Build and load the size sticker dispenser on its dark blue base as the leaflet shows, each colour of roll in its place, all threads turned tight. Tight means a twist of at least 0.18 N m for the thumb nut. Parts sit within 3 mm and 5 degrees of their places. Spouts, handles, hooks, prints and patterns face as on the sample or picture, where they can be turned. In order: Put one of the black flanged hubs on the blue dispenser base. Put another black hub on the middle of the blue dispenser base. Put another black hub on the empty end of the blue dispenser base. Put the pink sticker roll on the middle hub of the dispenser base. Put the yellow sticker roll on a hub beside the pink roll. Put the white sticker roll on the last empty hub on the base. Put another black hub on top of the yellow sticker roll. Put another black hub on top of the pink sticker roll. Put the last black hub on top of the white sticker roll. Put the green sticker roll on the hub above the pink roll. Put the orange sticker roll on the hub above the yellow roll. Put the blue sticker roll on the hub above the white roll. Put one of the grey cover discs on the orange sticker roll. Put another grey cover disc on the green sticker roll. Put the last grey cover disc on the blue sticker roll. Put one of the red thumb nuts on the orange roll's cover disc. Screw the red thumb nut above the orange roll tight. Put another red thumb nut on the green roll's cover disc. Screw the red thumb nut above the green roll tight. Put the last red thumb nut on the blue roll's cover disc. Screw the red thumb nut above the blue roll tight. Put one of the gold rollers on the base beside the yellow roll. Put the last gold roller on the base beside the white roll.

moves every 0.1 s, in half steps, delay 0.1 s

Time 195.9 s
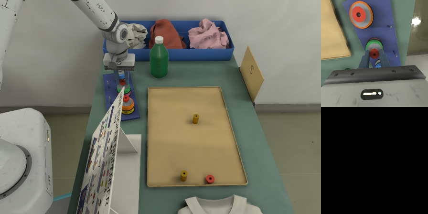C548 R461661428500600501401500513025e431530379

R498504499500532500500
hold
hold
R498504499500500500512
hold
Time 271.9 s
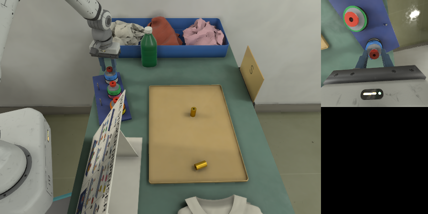C548 R445661448500600500401500512037e421534390

R500500500500386500500
R500500500499380502500
R500500500499380502500
R500500500500380500500
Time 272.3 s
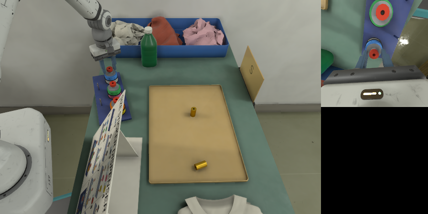C548 R445661448500600500415500448037e421534390

R500498500500380500500
R500498500500380500500
R500500500500380500500
R500500500500380500500
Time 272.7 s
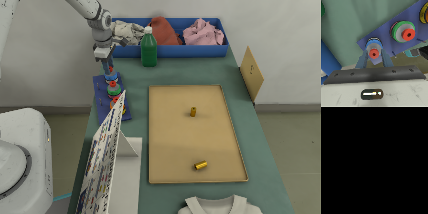C548 R445661448500600500492500400037e421534390

R500500500500380500500
R500500500499380502500
R500500500499380502500
R500500500500380500500
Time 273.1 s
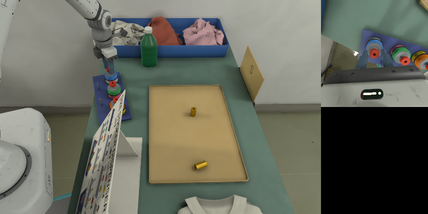C548 R445661448500600500568500427037e421535390

R500500500500378500500
R500498500500378500500
R500500500500380500500
R501500498500380500500
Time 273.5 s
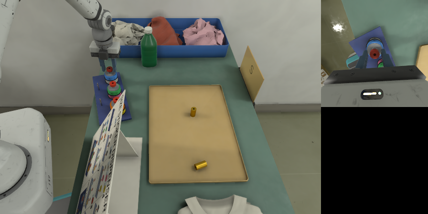C548 R445661448500600500600500502037e421535390

R498500499500380500500
R500498500500380500500
R500498500500380500500
R500500500500380500500
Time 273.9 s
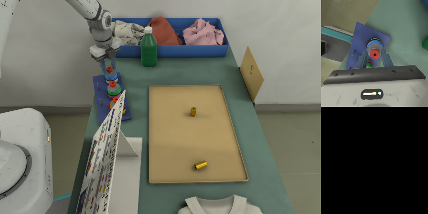C548 R445661448500600501573500568037e421534390

R500500500500380500500
R500500500500380500500
R500500500500380500500
R500500500500380500500
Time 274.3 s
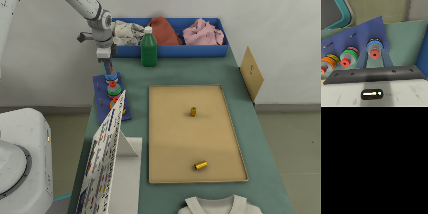C548 R445661448500600501488500599037e421534390

R500500500500380500500
R500500500500388500500
R500500500500426500500
R500500500500468500500
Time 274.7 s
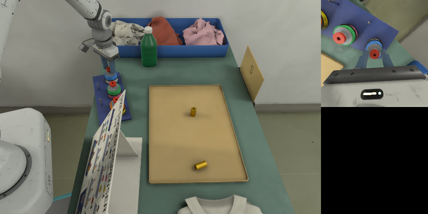C548 R445661448500600501421500561037e421535390

hold
R500498500500500500484
hold
hold
hold
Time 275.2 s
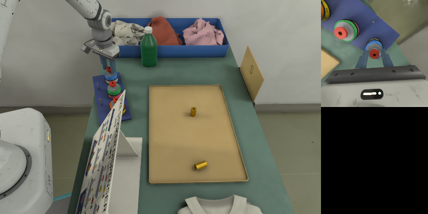C548 R445661448500600501417500556036e421534390

hold
hold
R498500499500508500500
R498500499500548500495
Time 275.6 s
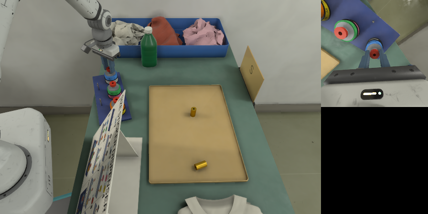C548 R445661448500600501417500556025e421534390

R498500499500590500500
R498500499500614500500
R499500497500620500500
R499500497500620500500
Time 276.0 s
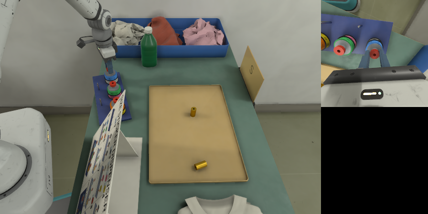C548 R445661448500600500464500593025e421534390

R499500497500620500500
R499500497500620500500
R499500497500622500500
R499500497500622500500
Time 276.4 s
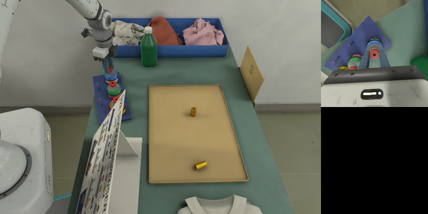C548 R445661448500600500545500589025e421535390

R499500497500620500500
R499500497500620500500
R499502497500620500500
R499502497500620500500
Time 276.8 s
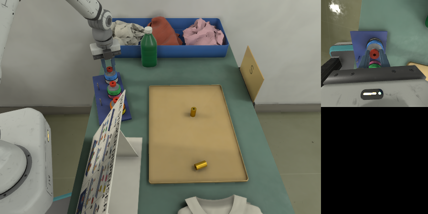C548 R445661448500600501597500526025e421535390

R499502497500620500500
R499502497498622499500
R498502496498622499500
R498502496500620500500
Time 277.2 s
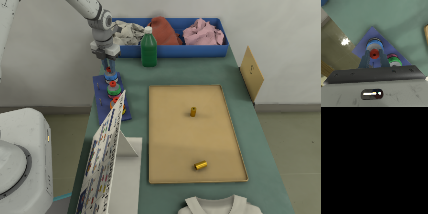C548 R445661448500600501584500445025e421535390

R498502496500620500500
R498502496500620500500
R498502496500620500500
R497502498499620502500
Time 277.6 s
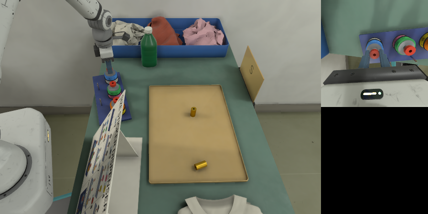C548 R445661448500600501515501401025e421535390

R497502498500620500500
R497502498500620500500
R497502498499622502500
R498502499500622500500
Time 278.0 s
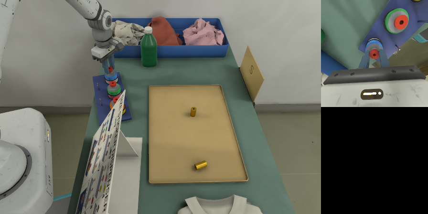C548 R445661448500600501437501422025e421535390

R498502499500620500500
R498502499500620500500
R498502499500612500500
R498502499500574500500
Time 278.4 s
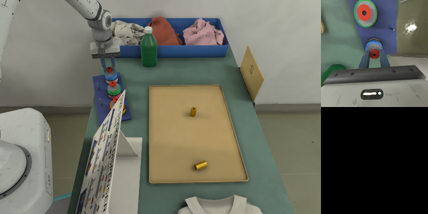C548 R445661448500600501401500485025e421535390

R498502499500532500500
hold
hold
R498502499499498502512
hold
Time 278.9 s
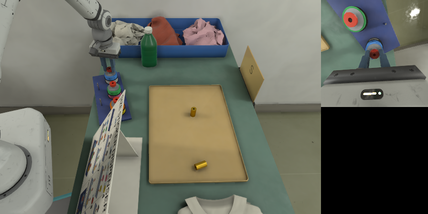C548 R445661448501600501402500518025e421535390

hold
hold
R500498500500492500500
R500498500500454500500
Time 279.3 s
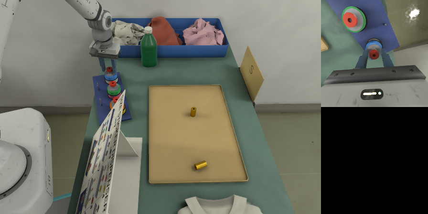C548 R445662448500600500402500518037e421535390

R500498500502410501500
R500500500502386501500
R500500500500380500500
R500500500500380500500
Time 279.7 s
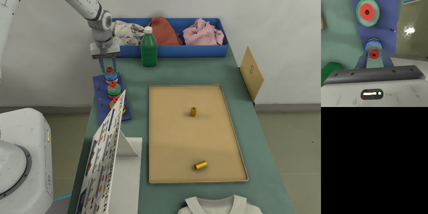C548 R445662448500600501405500468037e421535390

R500500500500380500500
R501500498500380500500
R500500500500378500500
R500500500500378500500
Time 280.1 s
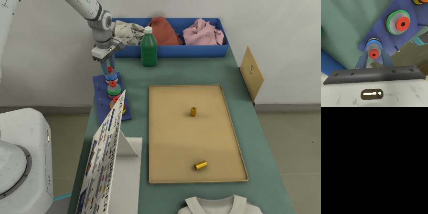C548 R445662448500600501461501408037e421535390

R500500500500380500500
R500498500500380500500
R500498500500380500500
R500500500500380500500
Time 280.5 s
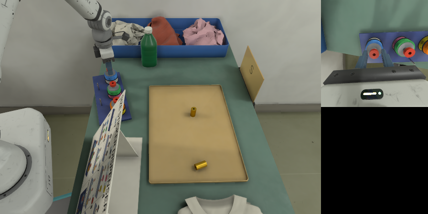C548 R445662448500600501542501409037e421535390

R500500500500380500500
R500500500500380500500
R500500500500380500500
R500500500500380500500
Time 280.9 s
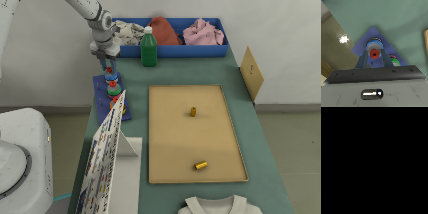C548 R445662448500600501592500461037e421535390

R500500500500380500500
R500500500500378500500
R500500500500378500500
R500500500500380500500
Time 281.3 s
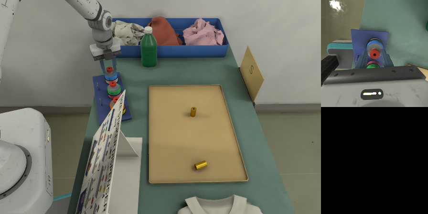C548 R445662448500600501586500552037e422535390

R500498500500380500500
R498498499500380500500
R500498500500380500500
R500500500500380500500
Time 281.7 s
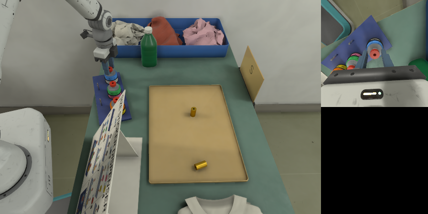C548 R445662448500600500519500598037e422535390

R500500500500380500500
R500500500500380500500
R500500500502386501500
R500500500502426501500
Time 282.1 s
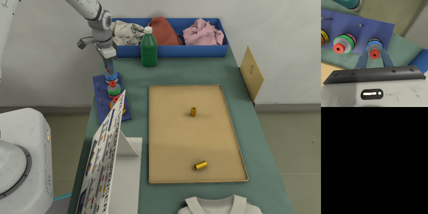C548 R445662448500600500440500580037e421535390

R501500498500470500500
hold
R500500500500500500483
hold
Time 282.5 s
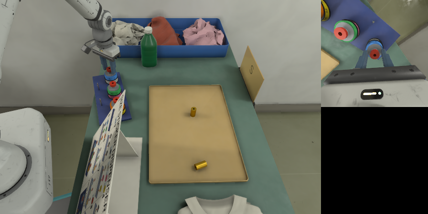C548 R445662448500600500417500556037e421535390

hold
hold
hold
hold
R500498500500508500500
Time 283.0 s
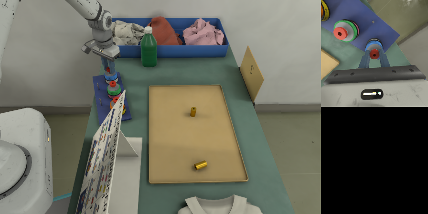C548 R445662448500600500417500556025e422535390

R500498500500546500500
R500498500500590500500
R500498500500614500500
R500498500500620500500
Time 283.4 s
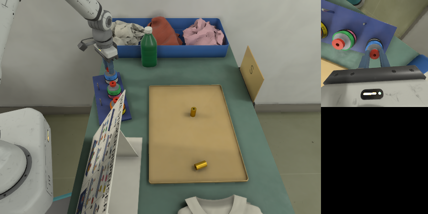C548 R445662448500600501446499584025e422535390

R501500498500620500500
R501500498500620500500
R501500498498620499500
R501500498498620499500
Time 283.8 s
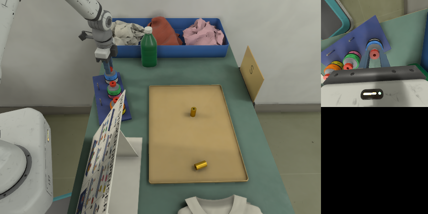C548 R445662448500600501526499597025e422535390

R499500497498620499500
R499500497498620499500
R499500497500620500500
R500500496499620502500
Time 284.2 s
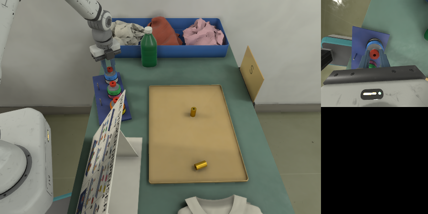C548 R445662449500600501589499546025e421535390

R499500497499620502500
R499500497499620502500
R498500496499620502500
R498500496499620502500
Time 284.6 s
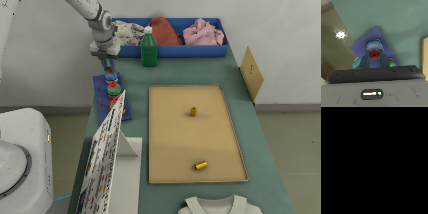C548 R445662449501600501594500465025e421535390

R498500496499620502500
R498500496499620502500
R498500496499620502500
R498500496500620500500
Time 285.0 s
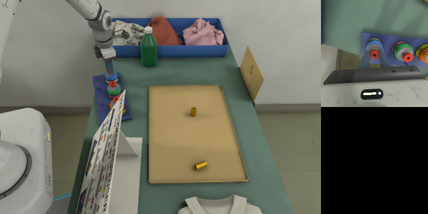C548 R445662448501600500537500407025e421535390

R497500498502620501500
R497500498502622501500
R497500498500622500500
R497500498500620500500
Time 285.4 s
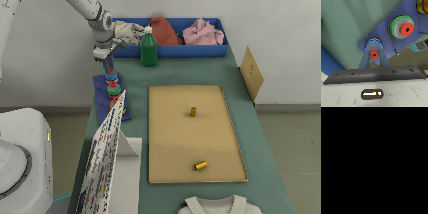C548 R445662448500600500465500406025e422535390

R498500499500620500500
R498500499500620500500
R498500499501620498500
R498500499501612498500
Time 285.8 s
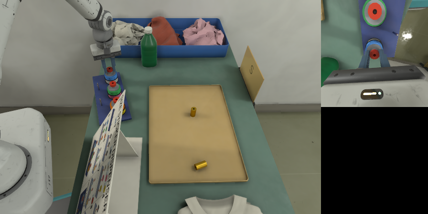C548 R445662448500600500407500464025e422535390

R498500499501574498500
hold
hold
R498500499501500498500
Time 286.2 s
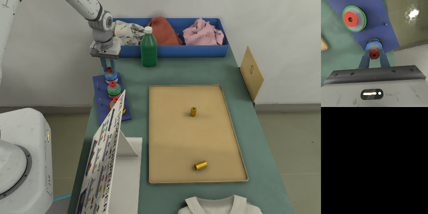C548 R445662448499600501401499516025e422535390

hold
hold
R498500499499498497512
hold
hold
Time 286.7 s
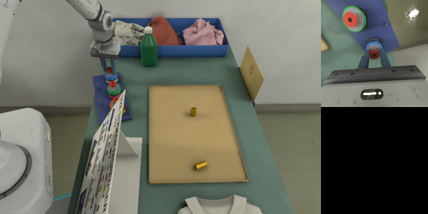C548 R445662448500600500401500517032e422535390

hold
R502500501500474500500
R500500500500430500500
R500500500500396500500
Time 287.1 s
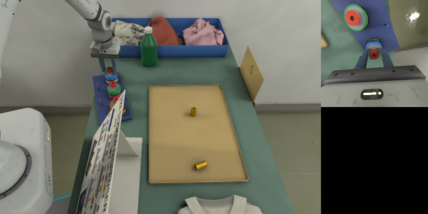C548 R445662448500600500400500505037e421535390

R500498500500382500500
R500498500499380502500
R500500500499380502500
R500500500500380500500
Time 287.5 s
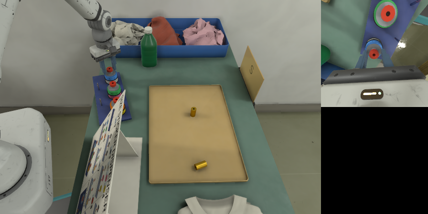C548 R445662448500600500428500431037e421535390

R500500500502380501500
R500498500502380501500
R501500498500382500500
R500500500500380500500
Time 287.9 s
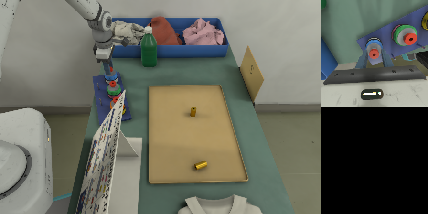C548 R445662448500600501492501400037e422535390

R498500499500380500500
R500500500500380500500
R500500500500380500500
R500500500500380500500
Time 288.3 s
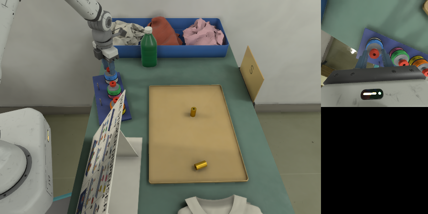C548 R445662448500600501568501427037e422535390

R500500500500380500500
R500498500500380500500
R500498500500380500500
R500500500500380500500
